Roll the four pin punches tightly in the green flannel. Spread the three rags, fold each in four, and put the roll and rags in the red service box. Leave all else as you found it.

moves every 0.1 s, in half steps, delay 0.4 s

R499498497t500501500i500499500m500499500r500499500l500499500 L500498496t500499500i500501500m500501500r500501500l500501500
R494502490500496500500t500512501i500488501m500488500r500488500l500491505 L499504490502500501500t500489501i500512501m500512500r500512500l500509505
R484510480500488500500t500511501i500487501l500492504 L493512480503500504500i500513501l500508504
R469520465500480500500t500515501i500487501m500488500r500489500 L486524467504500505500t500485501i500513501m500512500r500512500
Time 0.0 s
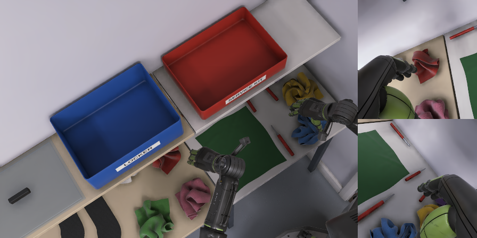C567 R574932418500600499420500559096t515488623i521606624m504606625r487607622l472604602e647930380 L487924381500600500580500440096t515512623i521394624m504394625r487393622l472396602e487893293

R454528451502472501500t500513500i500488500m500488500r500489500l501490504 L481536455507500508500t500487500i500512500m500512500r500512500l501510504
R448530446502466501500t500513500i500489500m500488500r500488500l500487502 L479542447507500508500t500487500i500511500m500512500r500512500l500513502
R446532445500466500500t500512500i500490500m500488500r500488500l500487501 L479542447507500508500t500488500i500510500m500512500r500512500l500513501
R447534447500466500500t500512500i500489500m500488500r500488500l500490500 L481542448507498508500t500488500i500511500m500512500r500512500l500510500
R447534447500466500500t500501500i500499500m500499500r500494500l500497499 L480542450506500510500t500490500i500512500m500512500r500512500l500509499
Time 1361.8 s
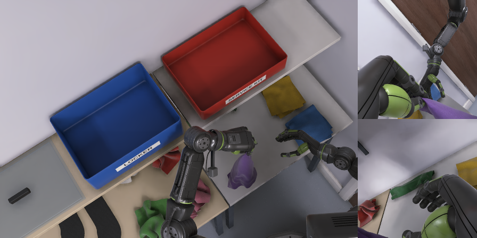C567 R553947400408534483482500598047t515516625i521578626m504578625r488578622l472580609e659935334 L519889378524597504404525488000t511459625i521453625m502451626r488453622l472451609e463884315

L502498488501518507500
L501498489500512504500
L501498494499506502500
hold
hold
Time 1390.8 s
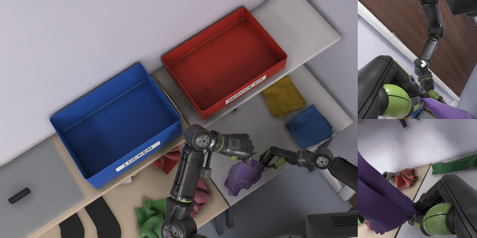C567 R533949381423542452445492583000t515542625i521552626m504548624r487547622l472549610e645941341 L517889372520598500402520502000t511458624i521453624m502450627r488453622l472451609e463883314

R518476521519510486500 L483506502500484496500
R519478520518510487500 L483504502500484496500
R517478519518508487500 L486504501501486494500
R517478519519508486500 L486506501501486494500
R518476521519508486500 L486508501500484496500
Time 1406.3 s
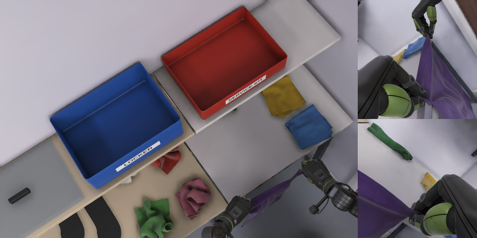C567 R572967381478591534451459577000t514543624i522552626m504547624r487547622l472549610e659943306 L520966348527591530438541433000t512458624i521452625m502451626r488453622l472451609e479924246

R486510529498500499500 L484510528499496502500
R482512536497500498500 L480514535497496501500
R479512537497500498500 L479514537497496501500
R479512538497500498500 L479512538499496502500
R479510538497500498500e476498546 L479510538499496502500
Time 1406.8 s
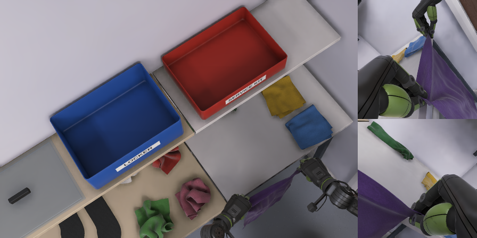C567 R571968384478592534451460577000t514543624i522552626m504547624r487547622l472549610e658943308 L519967351527591530439541432000t512458624i521452625m502451626r488453622l472451609e480924248

R479508538497500498500e476496546 L479508538499496502500
R478508540495500497500e471498543 L477508537499496502500
R476506539493500496500 L477508537499496502500
R476502539493500496500 L477506537499494502500
R478500540493500496500 L477502537499494502500
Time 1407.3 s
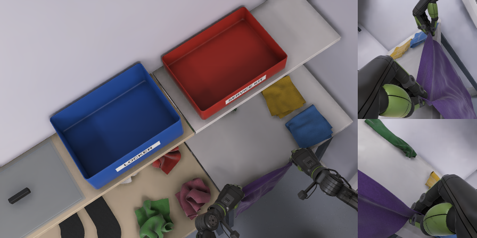C567 R564973395481593530450464579000t514543624i522552626m504547624r487547622l472549610e651944319 L513971362525592529441539429000t512458624i522452625m502451626r488453622l472451609e483925258

R478500540494500494500 L477500537500494500500
R476498539493500496500 L477500537502492501500
R481498530495500497500 L481500530
R487498520497500498500 L487500520500496500500
R495498509 L493498508
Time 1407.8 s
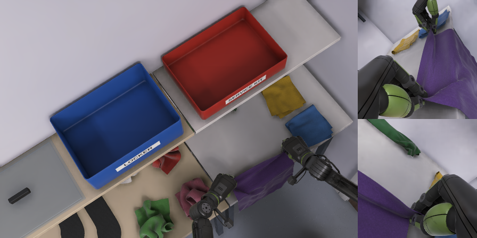C567 R558975406484596524449471581000t514543624i522552626m504547624r487547622l472549610e642943331 L506974373523593529443537426000t512458624i522452625m502451626r488453622l472451609e486924269

L497496501
R501498498500500500500
hold
hold
hold
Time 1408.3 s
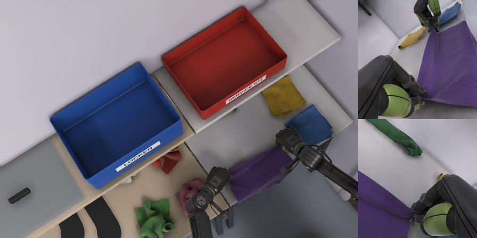C567 R554975412487597520448476582000t514543624i522552626m504547624r487547622l472549610e635941338 L502974380522593530446538425000t512458624i522452625m502451626r488453622l472451609e489923276

B502500500
R503496499 B510500500
B523500500
B535500500
B542500500
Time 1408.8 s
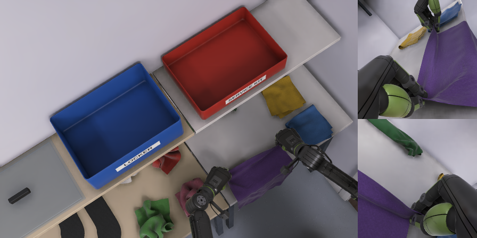C567 R553975412487597520448476582000t514543624i522552626m504547624r487547622l472549610e635941338 L502974380522593531446538425000t512458624i522452625m502451626r488453622l472451609e489923277

B543500500
B538500500
B528500500
B514500500
hold
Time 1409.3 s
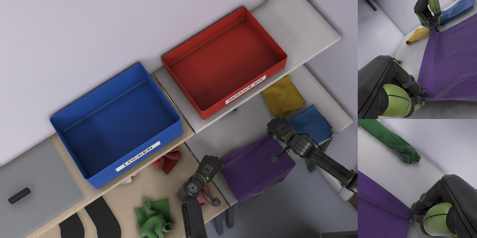C567 R545975426487597520448476582000t514543624i522552626m504547624r487547622l472549610e627941350 L493974394522593530446538424000t512458624i522452625m502451626r488453622l472451609e482923288

hold
hold
hold
hold
hold
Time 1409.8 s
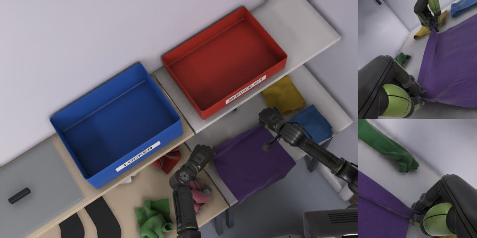C567 R539975434487597520448476582000t514543624i522552626m504547624r487547622l472549610e621941360 L488974402522593531446538425000t512458624i522452625m502451626r488453622l472451609e474923298

hold
hold
R502496497
hold
hold
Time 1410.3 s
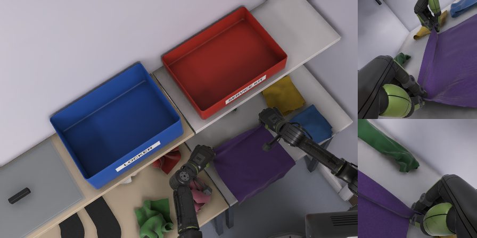C567 R539975434487597520448476582000t514543624i522552626m504547624r487547622l472549610e620941360 L487974402522593530446538424000t512458624i522452625m502451626r488453622l472451609e475923299

hold
L501496498
L501496498
R497496505498500499500 L497498505500498500500
R492496514497500498500 L493498512500494500500
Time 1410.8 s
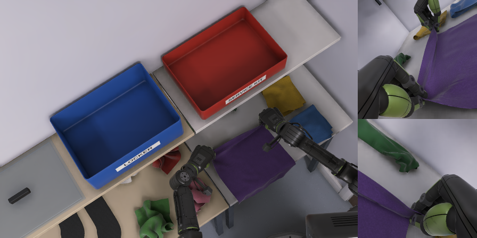C567 R539975434487597520448476582000t514543624i522552626m504547624r487547622l472549610e620941360 L487974402522593530446538424000t512458624i522452625m502451626r488453622l472451609e475923298

R484498525495500497500 L487498523500492500500
R480500532493500496500 L482500529499490502500
R478498536494500494500 L480500532499488502500
R479498534494500494500 L480500532502488501500
R479498534493500496500 L480498532502488501500
R479498534493500496500 L480500532500488500500
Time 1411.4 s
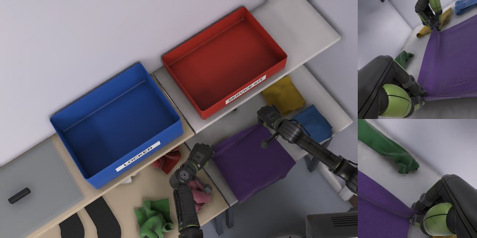C567 R537975437488598518448479583000t514543624i522552626m504547624r487547622l472549610e617939363 L486974405521593531449538423000t512458624i522452625m502451626r488453622l472451609e476922301

R483498527493500496500 L483498527500490500500
R488498518 L490498517499494502500
R495496509498500499500 L496498507
L500496500502498501500
hold
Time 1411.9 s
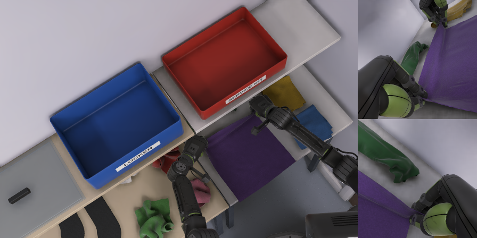C567 R531976447493599511447487584000t514543624i522552626m504547624r487547622l472549610e606933372 L480975415518593533458538418000t512458624i522452625m502451626r488453622l472451609e481917312

hold
hold
hold
hold
R499498497 L501496494
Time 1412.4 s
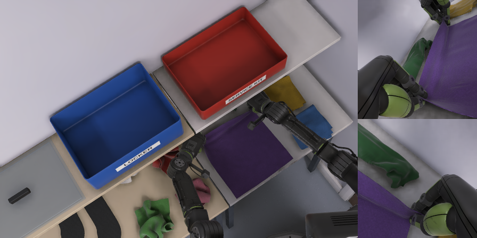C567 R529976450494599509447490584000t514543624i522552626m504547624r487547622l472549610e603930375 L478975418516593534460538416000t512458624i522452625m502451626r488453622l472451609e483915316

hold
hold
R501496498
hold
Rt504526488i498483493m500497498r500502500l500501500 Lt506474487i498514493m502509495r500499500l500499500
Rt503512494i499496498m500505500r499508500l499507501 Lt504488494i499501499m501499497r499492500l499494501
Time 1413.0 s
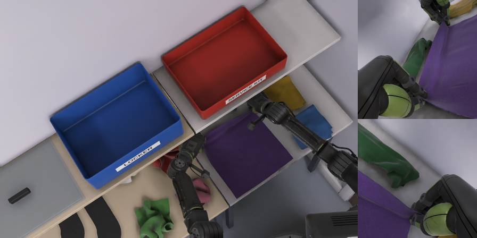C567 R529976450494599509447490584000t514543624i522552626m504547624r487547622l472549610e602930375 L478975417516593534460538416000t512458624i522452625m502451626r488453622l472451609e483915315

Rt502493499i500508499m500511501r499515500l498514501 Lt503506499i500489500m501489499r500487501l499487501
Rt502485500i501513499m500513501r500516500l499516500 Lt503515501i501484501m501486500r500486500l500485500
Rt502483501i501514499m500512501l501512499 Lt504517502i500483500m502486500r501492499
Rt501487501i500511499m500512501r501507500 Li500489500m501492500r500492499l501494499
Rt500496500i500504500m500506500l501503499 Lt500504500i500497500l500495500
Ri500500501 Ll500497500
Rt500501500i500499500 Lt500499500m500501500
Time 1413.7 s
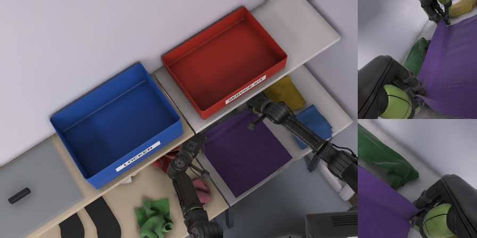C567 R529976450494599509447490584003t514538623i521557626m504556624r487560622l471561611e602930375 L478975417516593534460538416005t514462623i521443625m503441625r487441622l472440610e483915315

Ri500499500
hold
hold
hold
hold
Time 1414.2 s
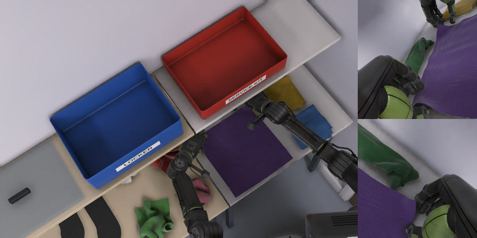C567 R529976450494599509447490584024t515527624i521566625m504566625r488567622l472568609e602930375 L478975417516593534460538416023t515472625i521434626m504434625r487434621l472432609e483915315

R502492508498500499500t500496500i500504500m500504500r500504500l500504500 L492494493t500504500i500496500m500496500r500496500l500496500
R504486518496500495500 L481492489498500499500
R507474524494500494500 L471484482497498501500m500496500l500496500
R508466523493500496500 L468476475496496503500
R513464514 L473472471495492502500
R513466501 L486468472495488502500
R516470488502500501500 L500468472494482503500e454500447
R518476476503500502500 L510470474492478502500
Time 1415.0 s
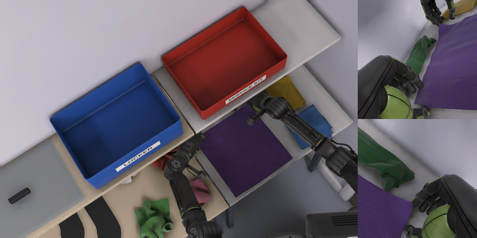C567 R530973454497600506446493584031t515524624i521570625m504570625r488570622l472572609e600927378 L474974416516593533461537416030t515476625i521430626m504431625r487430621l472428609e480915314

R518480469503500502500 L518470476492476502500
R519482467503500502500 L523472476493474501500
R519484467503500502500 L523474476493472501500
R519486467503500502500 L523476476493472501500
R518488469503500502500 L522478478493474501500
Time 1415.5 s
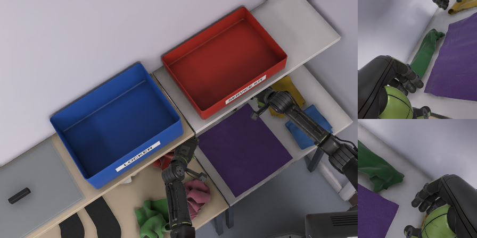C567 R534965453497600505447494584031t515524624i521570625m504570625r488570622l472572609e604927379 L471967408509595529472530409031t515476625i521430626m504430625r487430621l472427609e468915300

R518492469503500502500 L521484479496474500500
R518494469 L523492479496472500500
R518496469 L523494479494472499500
R518498471502500501500 L522496480494472499500
R518500471 L522498480496472500500
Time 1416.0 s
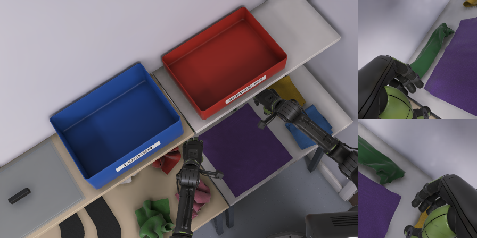C567 R538961445495599509447490584031t515524624i521570625m504570625r488570622l472572609e613932374 L477960402502597524494524403031t515476625i521430626m504430625r487430621l472427609e464915292

R518498471 L525498480496474500500
R519498470502500501500 L524498481494474499500
R518498469 L524498481494474499500
R517498470e526504487 L522496480496474500500
R513498477502500501500 L519498483496480500500
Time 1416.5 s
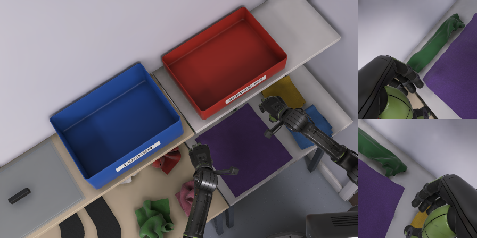C567 R543961437494599511447488584031t515524624i521570625m504570625r488570622l472572609e620935369 L483959397497598519520519404031t515476625i521430626m504430625r487430621l472427609e469922290

R510500483 L514498487496486500500
L507498492497492501500
L502498497
R499496497
hold
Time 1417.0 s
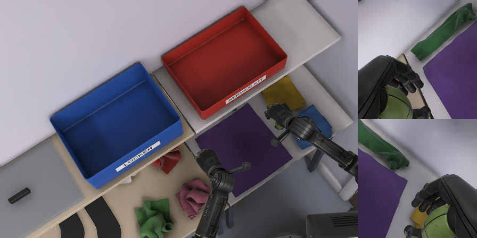C567 R548961430493599512447486584031t515524624i521570625m504570625r488570622l472572609e626937365 L488959392494599513542515411031t515476625i521430626m504430625r487430621l472427609e475927291

hold
R501498498
L501500498
L500500500
hold
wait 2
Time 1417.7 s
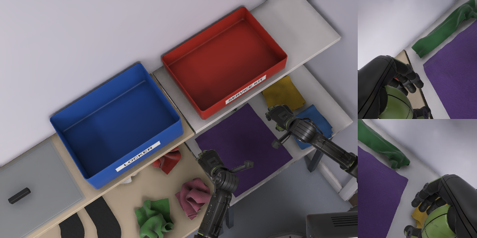C567 R548961429493599512447486584031t515524624i521570625m504570625r488570622l472572609e627938364 L489959391493599512545514412031t515476625i521430626m504430625r487430621l472427609e476928292

R495506497497500498500 L505508503497498498500
R489518496493500496500 L510518506495494497500
R484528496491500495500 L515528511494492494500
R484532496491500495500 L515536513492490493500
R487532495491500495500 L515534511491492495500
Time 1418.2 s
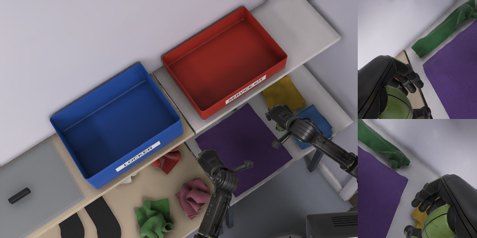C567 R548961429493599512447486584031t515524624i521570625m504570625r488570622l472572609e627938364 L489960391493599512546513412031t515476625i521430626m504430625r487430621l472427609e476928292

R489530496493500496500 L512530507493494496500
R493524496495500497500 L507524504495496497500
R497522498497500498500 L503524499497498498500e504498509
R498520499497500498500 L501520498497500498500
R499518497 L499518497
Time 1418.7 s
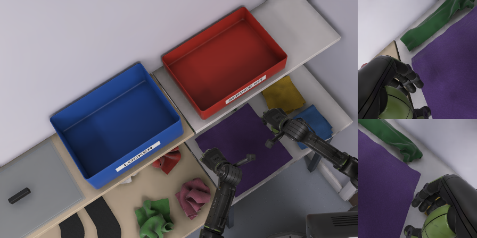C567 R545970428498600503447496584031t515524624i521570625m504570625r488570622l472572609e622938365 L493969395498600504552505415031t515476625i521430626m504430625r487430621l472427609e482929298

R499512497 L500514500499500497500
R499508497 L499510497
R501504498499500497500 L499504497
hold
R501498498500500500500
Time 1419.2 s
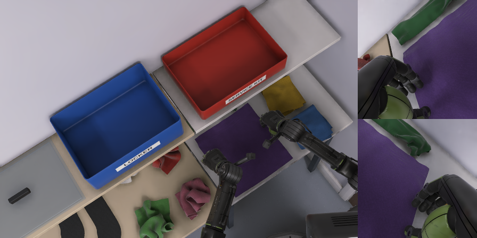C567 R544976427499600500447500585031t515524624i521570625m504570625r488570622l472572609e620938364 L494975395499600501554501416031t515476625i521430626m504430625r487430621l472427609e484929300

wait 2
R501498498 L501500498
R499500497 L499502497
R499502497 L499502497
R499502497 L499502497
L501504498
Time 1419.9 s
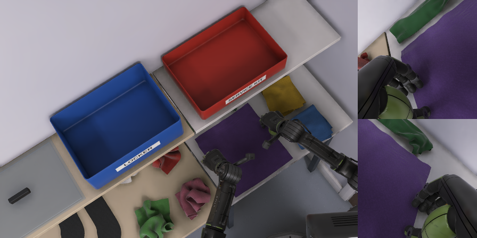C567 R544977427500600500446500584031t515524624i521570625m504570625r488570622l472572609e620938364 L494976395500600500554500416031t515476625i521430626m504430625r487430621l472427609e485930300

R501500498 L501504498
hold
R501502498
L499504497
hold
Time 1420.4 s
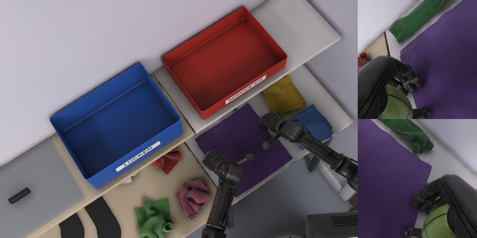C567 R544978427500600500446500584031t515524624i521570625m504570625r488570622l472572609e620939364 L494977395500600501554500416031t515476625i521430626m504430625r487430621l472427609e485930300

R498502499
Lt500500499
hold
hold
Rt500505500i500496500m500496500r500494500l500495500 Lt500496500i500505500m500504500r500505500l500505500
hold
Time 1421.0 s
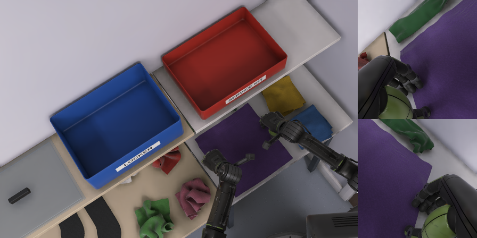C567 R544979427500600500446500584031t515524624i521570625m504570625r488570622l472572609e619939364 L494977395500600501554500416031t515477625i521431625m504430625r487430621l472427609e485930300

Rt500505500i500496500r500494500l500495500 L500506496i500505500m500505500r500505500l500505500
Rt500505500i500495500m500496500r500494500l500495500 Lt500497500i500505500m500505500r500505500l500505500
R502502497m500496500r500494500l500495500 L501504494t500497500i500505500m500504500r500505500l500505500
Rt500504500i500495500m500496500r500494500l500495500 Lt500497500i500505500m500505500r500505500l500506500
Rt500504500i500495500m500496500r500494499l500495500 Lt500497500i500505500m500505500r500505500l501506500
Rt500504500i500495500m500496500r500494499l500495500 L500506496t500496500i500505500r500505500l501506500
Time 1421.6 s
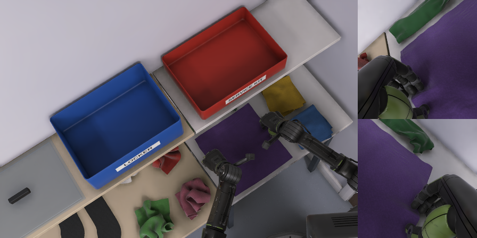C567 R544979427500600500446500584023t515527624i521566625m504566625r488564622l472567609e619939364 L494977396500600501554501416023t515473624i521435625m504435625r487435621l472433609e485930300

R501504498t500504500i500495500m500496500r500494500l500495500 Li500505500m500505500r500505500l500506500
Rt500505500i500495500m500496500l500495500 Lt500496500i500505500m500505500r500505500l500505500
Rt500505500i500495500m500496500r500495500l500495500 L500504496t500496500i500505500r500505500l500505500
Rt500505500i500495500m500496500r500494500l500495500 Lt500496500i500505500m500505500r500505500l500506500
R501502498t500505500i500494500m500496500l500495500 Lt500496500i500505499m500505500r500505500l500505500
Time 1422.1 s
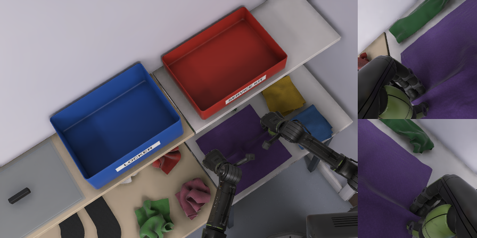C567 R544979427500600500446500584011t515533624i521559625m504560625r488555621l472559609e619939364 L494977395500600501554501416011t515469624i521443625m504442625r487443622l473442609e485930300

Rt500505500i500494499m500496500l500495500 L500506496t500495500i500505499m500505500r500505500
Rt500507499i500494498m500495500 Lt500494500m500505500
Rt500504499i500496499m500495500 Lt500493498m500501499
Rt500503499i500497499m500494500 L500506496t502481494i499510496m501505498
Rt501510497i499495498m500498498 Lt503471488i498516493m501508496
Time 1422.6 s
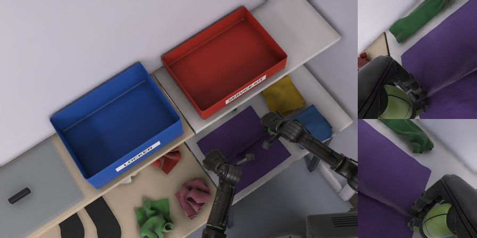C567 R544979428500600500446500584001t515537625i521552626m504554625r488547622l472551609e619939364 L494977395500600501554501416001t515465625i521449626m504449625r487450622l472450610e485930300

Rt502521493i498489496m501496497 L500504496t503468486i497518492m501509496
Rt503532486i498484493m501493495
Rt504535485i498483493
Ri499482492
hold
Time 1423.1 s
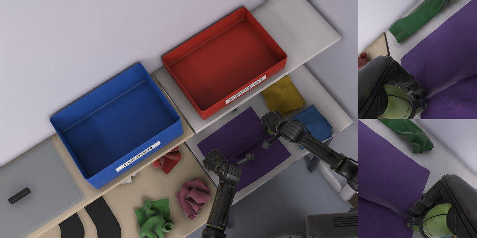C567 R544978428500600500446500584000t515536626i521551626m503550626r488547622l472549609e619939364 L494977395500600501554500416000t515463625i521450626m504451625r487453622l472451609e485930300

Rm501491496
hold
R501504498i498481492
hold
hold
L499506497
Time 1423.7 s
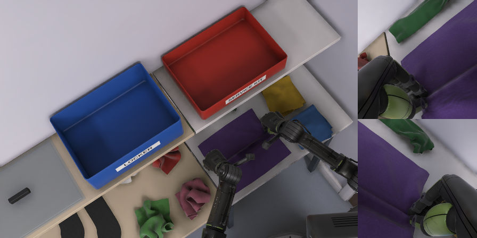C567 R544979427500600500446500584000t513542625i521552626m503551625r488547622l472548609e619939364 L494977395500600501554500416000t516463625i523450625m504452625r487453622l472451609e485930300

R502502497
hold
hold
R501504498 L498504495
hold
hold
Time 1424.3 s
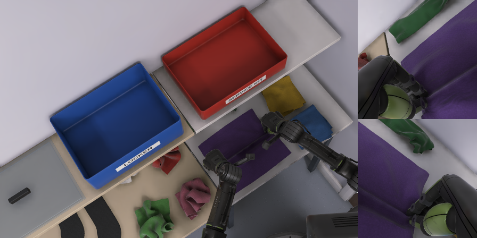C567 R544979427500600500446500584000t513542625i523550626m503551626r488547622l472548609e619939364 L494977395500600501554500416000t515463625i523451625m504452625r487453622l472451609e485930300

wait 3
R502492497502500501500 L500492496499500502500
R504478493503500502500 L501480494501500503500
R505460491507500504500 L501462494506500506500
R507448488509500505500 L505448491508500507500
R508442486510500506500 L507444488509500508500
R509444484512500507500 L508444486512500507500
R509446484514500508500 L509446484514500508500
R510446483516500509500 L510448483515500511500
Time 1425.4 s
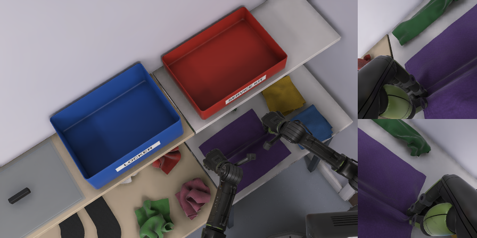C567 R544975427498600502446497584000t513542625i523550626m503551626r488547622l472548609e621939363 L494973395498600502553503416000t515462625i523450625m504452625r487453622l472451609e484930299

R512448479516500509500 L512448482515500511500e489498487
R513450477515498511500 L513450477515500511500e489498487
R514450476516500512500 L514450476516500512500e493502484
R515452474517500510500 L516454475517500510500e494504485
R516454472517500510500 L517454473517500510500
